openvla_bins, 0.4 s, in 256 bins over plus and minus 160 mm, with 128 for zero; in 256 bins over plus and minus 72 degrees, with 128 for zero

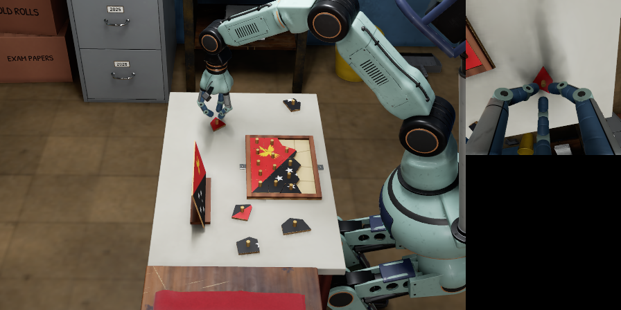R -47 -127 1861, -1 75 66, -68 -49 55, 18, tips 0 -17 146, 15 9 146, -15 8 146. Base. Camera 1178, 1 -75 -66

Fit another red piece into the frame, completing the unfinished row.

128 141 139 128 128 128 33 128 128 128 128 128 128 128 128 128 128 128 128
